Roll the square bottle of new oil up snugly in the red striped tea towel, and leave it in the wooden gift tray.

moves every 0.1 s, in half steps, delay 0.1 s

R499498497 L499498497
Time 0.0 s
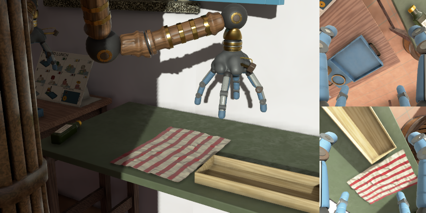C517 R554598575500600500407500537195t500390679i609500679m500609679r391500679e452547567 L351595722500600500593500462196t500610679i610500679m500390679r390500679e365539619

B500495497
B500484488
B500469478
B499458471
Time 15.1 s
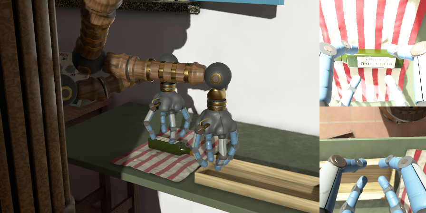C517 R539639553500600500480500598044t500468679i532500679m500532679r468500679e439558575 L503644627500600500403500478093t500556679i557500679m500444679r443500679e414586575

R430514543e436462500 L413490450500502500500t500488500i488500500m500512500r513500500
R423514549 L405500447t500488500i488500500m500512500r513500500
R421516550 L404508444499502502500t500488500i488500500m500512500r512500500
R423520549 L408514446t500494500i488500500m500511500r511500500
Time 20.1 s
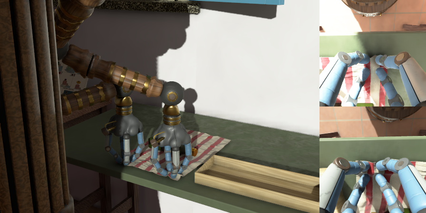C517 R506660577500600500479500598025t500476678i524499678m501522678r478499678e412547569 L464660603500600500402499479026t500522679i523501679m499477679r477500679e371598557

Rt500505500i495501500m499495500r505501500 Lm501505500r505500500
Rt500504500m500495500r505501500 Lt500496500i496499500m501505500r505499500
Rt500504501i496500501m500495500 Lt500495500i495499500m501506500r506499500
Rt500504500i496500500m500494499r505500500 Lt500495500i498499500m501506499r506500499
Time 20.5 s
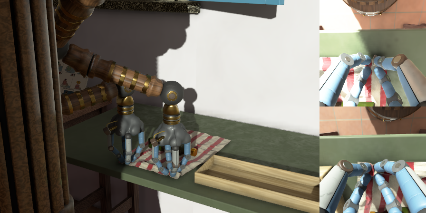C517 R506660579500600500480500598013t500483678i518500679m500516679r484500679e412546569 L465660603500600500402500479016t500517679i519501679m499482680r482500680e373598557

Rt500504500i495500500m500494499r505500500 Lt500494500i500499500m501503499r507500499
Rt500505500i495500500m500493499r505501500 Lt500496498i495499498m500505497r506500497
Rt500506500i499501500m500498499r500501500 Lt500486491i478500488m500522487r522501487
Rt500509495i488501493m500486492r513501493 Lt500476484i464500476m500536475r536501474
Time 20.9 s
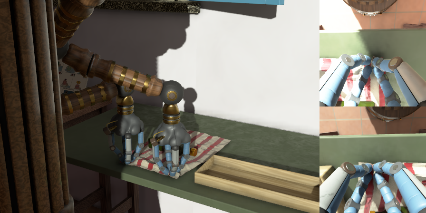C517 R506659579500600500480500598009t500486680i516499680m500514681r485500680e412546569 L465660603500600500402500479008t500513679i518500679m500485679r486499680e372598557

Rt500520487i471500481m500469480r530500481 Lt500472479i460500469m500541467r542501466
Rt500528479i458499468m500456466r543499467 L499504497t500472480i465502472m500538469
Rt500530478i457500467m499455464r544499465
R499504497i459500467 L499502497
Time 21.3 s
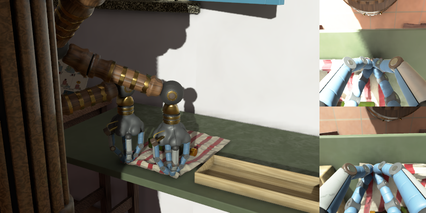C517 R506660579500600500480500598005t500488679i513500678m500513680r487500679e412546569 L465660603500600500402500479003t500511678i510498676m500489677r487499679e372598557

R501500498 L498496499
R503490499 L500488500
R504476502 L503476503
R506468505 L504466506
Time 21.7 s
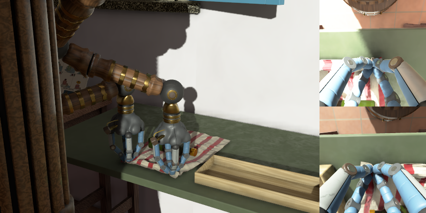C517 R506658579500600500479500598005t500488679i512500678m500512680r487500679e412546569 L465658604500600500402500479003t500511678i510498676m500489677r487499679e373598557

R508468506 L505466509
R506474505 L506474507
R504486502 L503486503
R503496499
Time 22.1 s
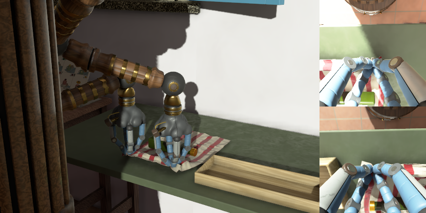C517 R508652581500600500479500598005t500488679i512500678m500512680r487500679e411543571 L467652606500600500402500479003t500511678i510498676m500489677r487499679e375598558

hold
hold
hold
R506492505e510492513 L504494506
R513482515497500501500 L511486516499500502500
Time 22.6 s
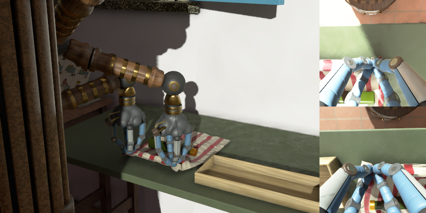C517 R508652581500600500479500598005t500488679i512500678m500512680r487500679e411543571 L467652606500600500402500479003t500511678i510498676m500489677r487499679e375598558

R523472528495500502500 L523474532497500503500
R530464540495500502500 L532462545497500503500
R536460551496500505500 L536458556496500505500
R541460555494500504500 L539460559496500505500
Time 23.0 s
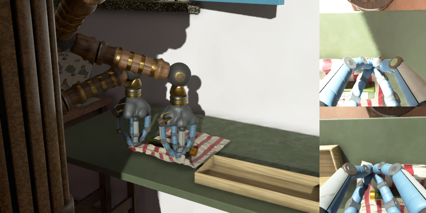C517 R513645589498600497480503598005t500488679i512500678m500512680r487500679e416540576 L472645614499600497402498479003t500511678i510498676m500489677r487499679e384597563

R544466559494500504500e557482543 L543464561494500504500
R543472561493500506500e564482544 L544470563493500506500
R545482562493500506500e570488540 L545478566493500506500
R544494563491500505500e572494534 L545488566493500506500
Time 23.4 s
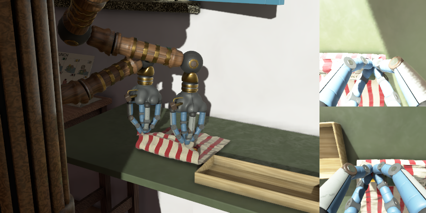C517 R523639604493599491479508598005t500488679i512500678m500512680r487500679e431536587 L483638630494599491402492479003t500511678i510498676m500489677r487499679e404589575

R543506561491500505500e578498531 L544502563493500506500
R542514558493500506500e583502526 L540514562493500506500
R537524554493500506500e584508518 L538526556493500506500
R532532547494500504500e582512512 L534532550493500506500
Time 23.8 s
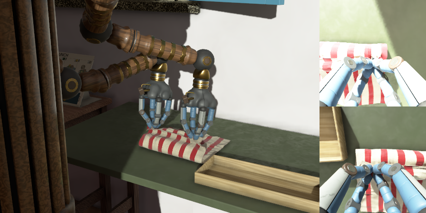C517 R532642617489598484479514597005t500488679i512500678m500513680r487500679e448536593 L492641643489598484403486480003t500511678i510498676m500489677r487499679e419579588

R524538535494500504500 L525538537494500504500
R514540522497500503500 L514542524497500503500
R507536510499500502500 L505538509
R501526503t500529479i461500468m500457465r543500466 L499526502t500473480i466502473r541501467
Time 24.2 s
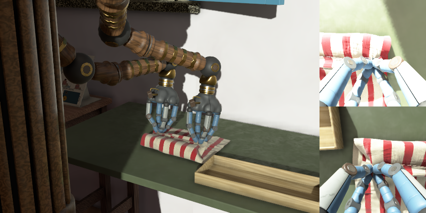C517 R536649622486597480478517596005t500488679i512500678m500513680r487500679e458539593 L496649649486597479404482481003t500511678i510498676m500489677r487499679e426571595

R502514501t500520485i471500478m500467475r532500476 L499514502501500498500t500482486i476502482m500528479r530501477
R502504505t500503495i492500493m500491491r510500492 L502506505t500498496i496502496m500506494r509501492
R505500509t500491500i509500500m500508499r493500499 L504504506t500510501i511502503m500490501r492501500
R505496509t500497501i503501501m500503500r498500500 L503502508t500506502i507501504m500493503r496501501
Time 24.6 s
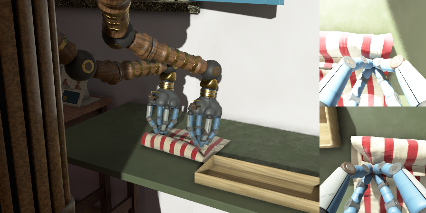C517 R536652623486597480478517596007t500486678i513499677m500514678r486500678e461541593 L497651650486597479403482481005t500513677i511499675m500489676r486499678e428569597

R504486506t500492502i509501502m500509501r492500501 L502492505t500510502i513501504m500488503r489501502
R503470503501500498500t500490500i511500501m500511500r489500501 L500478504t500510501i511500501m500489501r489500501
R498450499510500493500t500491500m500510500e469476510 L490464509503500497500t500507500
R494440495518500488500e439470508 L476456520506500496500i504500500
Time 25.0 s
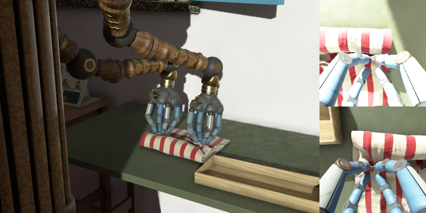C517 R538648625487597481479516596028t500475679i524500678m500523678r477500678e462539593 L497649652486597480403483481030t500526679i525500679m500476678r476500679e428568598

R492448494519500487500i502500500 L452460533511500494500t500501500
R494464493514500489500 L437466544515500491500
R495482496507500494500 L435474543513500490500
L446480537510500491500
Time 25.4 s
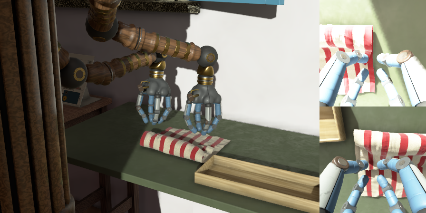C517 R537638624496600494480505598035t500473679i527500679m500528679r473500679e448535594 L487641660492599489403490480035t500527679i527500679m500473679r473500679e420576595

L463486525509500495500
R501500498500500500500 L478490514
L489494506
L496498500502500501500
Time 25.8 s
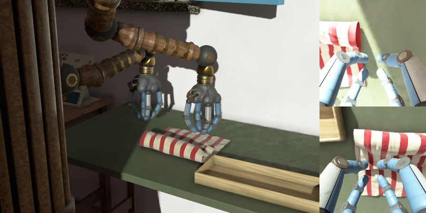C517 R537638624496600494480505598035t500473679i527500679m500528679r473500679e447534594 L480638666496600493402494479035t500527679i527500679m500473679r472500679e413580594

hold
hold
Ri501500501
Rt500488504i517500506m500512504r483500506
Rt500463508i556500508m500538508r444500508
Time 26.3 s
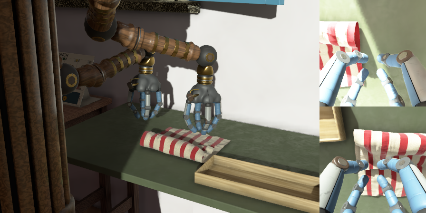C517 R537638624496600494480505598035t500473679i527500679m500528679r473500679e447534594 L480638666496600494402494479035t500527679i527500679m500473679r472500679e412580594

Rt500444506i595500491m500564504r405500492
Rt500441498i592500477m500567496r408500477
Rt500455492i558500476m500546492r442500476
Rt500474492i524500485r475500484
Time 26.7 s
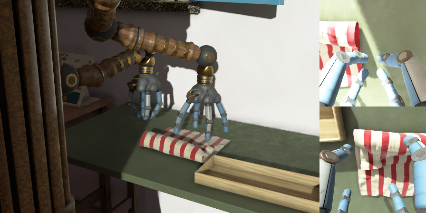C517 R537638625496600494480505598152t500415686i616500678m500587685r384500678e447534594 L480638666496600494402494479035t500527679i527500679m500473679r472500679e412580594

Rt500489496i512500490
Ri509500493r493500494
Rr494500494
Rt500507500m500498500 L496496498
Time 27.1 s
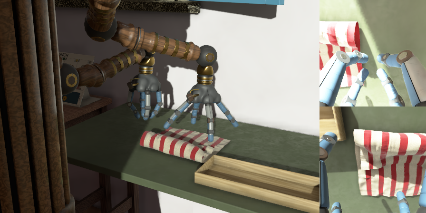C517 R537638624496600494480505598195t500390679i643500660m500609679r359500662e447534594 L480638666496600494402494479035t500527679i527500679m500473679r472500679e412580594

R491498500500506500500t500514500m500492500 L487494501
R480498500501514498500m500489500 L472490503501500498500
R471498502501520498500t500508500m500489500 L449484510
R466498502501524498500t500505500m500490500 L425478515503500497500
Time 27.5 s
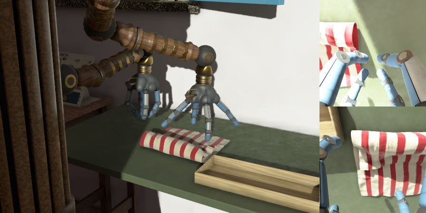C517 R535638625496600494484505599179t500402679i646500657m500601679r354500657e445534593 L477637667496600494402495479035t500527679i527500679m500473679r472500679e411581593

R466496502502526496500t500504500m500489500e478484501 L413472518
R466496502502526496500t500505500m500489500 L409472518503500499500
R463498503503524499500t500506500m500489500 L408472520504500500500e467514492
R466500502501524498500t500507500m500489500 L410472521505500498500e469514491
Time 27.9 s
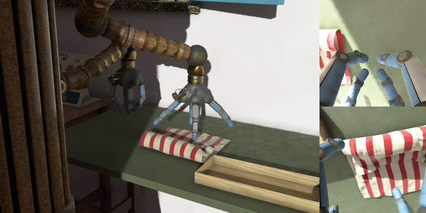C517 R528638626497600496504504600159t500409679i646500657m500587679r354500657e439531593 L459632671498600497402498479035t500527679i527500679m500473679r472500679e401586591

R466498502501524498500t500508500m500489500 L413472518
R466496502501524498500t500508500m500489500 L420474517503500499500
R466496502501524498500t500508500m500489500 L442480512e503500493
R468498503503524499500t500508500m500488500 L464488506e529496484
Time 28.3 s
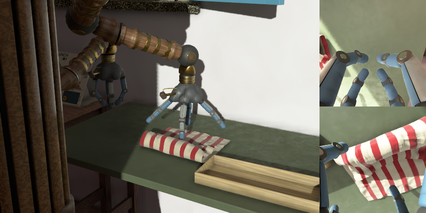C517 R520638627498600497523503597136t500418679i646500657m500574679r354500657e432528591 L441626675501600500402500480035t500527679i527500679m500473679r472500679e394589588

R469500501503524499500t500508500m500488500 L487494499e529496489
R469500501501526498500t500508500m500488500
R466504502501526498500t500510500m500488500
R465512504501524498500t500512500m500494500
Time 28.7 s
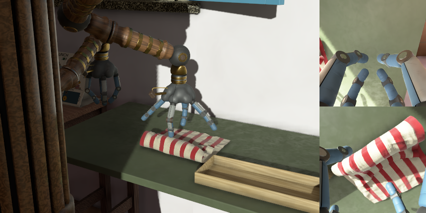C517 R512638628499600499543501590108t500430679i646500657m500558679r354500657e424525589 L436625676500600500402500480035t500527679i527500679m500473679r472500679e397589585

R471526500501520498500t500512500m500495500
R478538499502514501500t500513500e503510497
R490548498502508501500t500503499i499500501m500492498r501500501e513516499
R498550499t500502500i499500500m500497500r499500500
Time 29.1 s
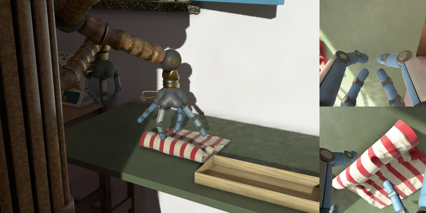C517 R506644629500600500555500584088t500444679i646500657m500552679r354500657e423526588 L435625676500600500402500480035t500527679i527500679m500473679r472500679e398589585

R499544497500500500500t500505500i499500500m500493500
R500530496t500512500i501500499m500490500
R499514497t500513500m500488500r501500501 L499498497
R501504498t500512500m500488500
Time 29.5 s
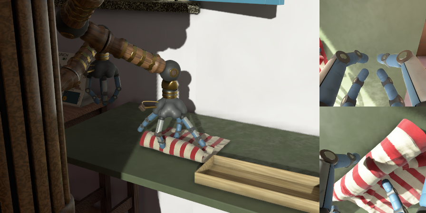C517 R506653629500600499556501583068t500454679i646500657m500542679r353500657e425532587 L436625676500600500402500480035t500527679i527500679m500473679r472500679e398589585

Rt500512500m500488500
Rt500513500m500487500
Rt500513500m500489500
Rt500506499m500494498
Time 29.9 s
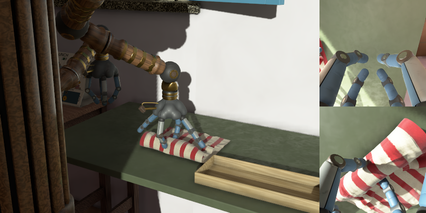C517 R506654629500600500556500583046t500466680i646500657m500532680r354500657e425532587 L436625676500600500402500480035t500527679i527500679m500473679r472500679e397589586

Rt500514494i495500504m500481492r503500502
Rt500521489i493500506m500470485r507500506
Rt500511496i500500501m500487495r501500500
Rt500517493i497500503m499477490r504500503
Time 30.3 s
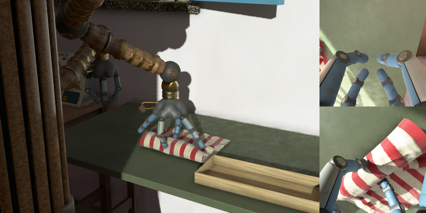C517 R506653629500600500556500583045t500467681i642500660m501532681r357500660e425532587 L436625676500600500402500480035t500527679i527500679m500473679r472500679e398589586

Rt500523489i492500506m499468483r508500506
Rt500524488i492500506r508500506
R498502495497500503500i492500506r508500506
R495502491490500507500i492500505r508500505
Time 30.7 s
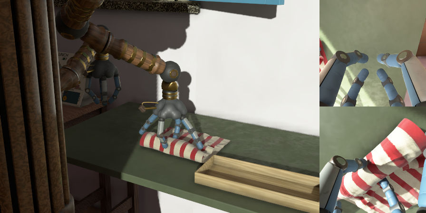C517 R506653629500600500556500583045t500467681i636500666m501532681r364500666e425532587 L436625676500600500402500480035t500527679i527500679m500473679r472500679e398589586

R493500486484500511500i492500505r508500505
R489500480478500514500i492500505r508500505
R485498476474500519500i492500505r508500505
R484498473471500522500i492500504r509500505e564502524
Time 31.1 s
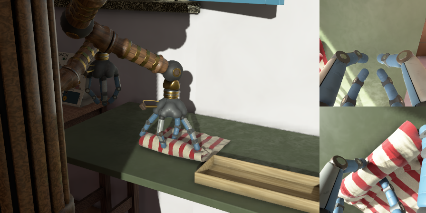C517 R504653627493599489555513582045t500467681i627500671m501532680r372500671e430531589 L436625676500600500402500480035t500527679i527500679m500473679r472500679e398589586

R484500471468500523500e573506522
R483500469465500524500i496500502e580514518
R483502469465500524500i496500502r509499505
R484504471467500525500
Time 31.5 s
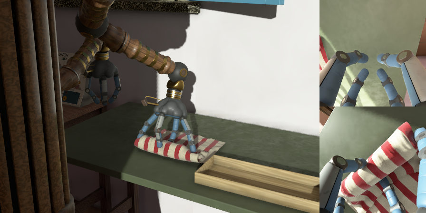C517 R500653621479592467551539576044t500467681i619500676m502532680r374501672e442532593 L436625676500600500402500480035t500527679i527500679m500473679r472500679e397589585

R485504474469500526500
R487504475469502526500
R491504481472502523500
R495504487477502518500r504500502
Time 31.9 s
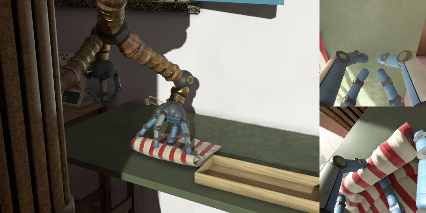C517 R496653615464575444542566562045t500467681i616500677m499532681r379500675e464540593 L436625676500600500402500480035t500527679i527500679m500473679r472500679e397589585

Rt500519491i506500497m501474488r497500498
R501498494498500504500t500511495i517500490m501487494r484500490
R503498503508500497500t500499498i522500486m501502498r479500486
R507500510512500492500t500503498m500497498r484500489
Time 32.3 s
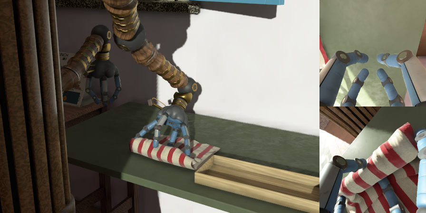C517 R496653614460568439538573556045t500467681i623500674m500532681r375500672e470542592 L436625676500600500402500480035t500527679i527500679m500473679r472500679e397589585

R512498516518500488500t500498498i513500490m500503498r488500490e473478512
R515496520522500486500t500500499i509500493m500502499r493500494
R514494522524500485500t500494499m500507499r495500496
R515492520526500481500t500497500i504500497m500503500
